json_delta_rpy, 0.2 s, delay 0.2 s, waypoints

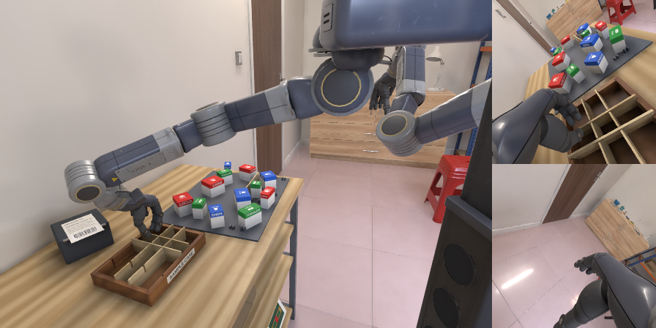R 533 -64 1058, 0 0 -100, 100 0 0, 96, tips 15 -12 123, 21 106 124, 4 106 125, -13 107 122, -28 104 102. L 158 664 840, 6 -3 -100, -93 35 -7, 11, tips 15 -34 124, 24 -60 125, 6 -60 125, -10 -41 60, -22 -40 53. Base. Camera -450 377 1259, 93 4 -37, 2 -100 -5

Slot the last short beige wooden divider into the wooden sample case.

{"right": {"position": {"x": 0.1, "y": 0.2, "z": -0.7}, "rotation": {"roll": 0.1, "pitch": 0.0, "yaw": 0.0}}, "left": {"position": {"x": 71.3, "y": -58.4, "z": 30.0}, "rotation": {"roll": -2.8, "pitch": 2.7, "yaw": 21.1}, "thumb": {"thumb_x": 0.1, "thumb_y": -0.5, "thumb_z": 0.1}, "index": {"index_x": 0.0, "index_y": 0.3, "index_z": 0.1}, "middle": {"middle_x": 0.0, "middle_y": 0.7, "middle_z": 0.1}, "ring": {"ring_x": 0.0, "ring_y": 0.9, "ring_z": 5.7}, "little": {"little_x": 1.2, "little_y": 1.3, "little_z": 6.1}}, "base": {"forward": 0.1, "left": 0.2, "turn_left": 0.0}}
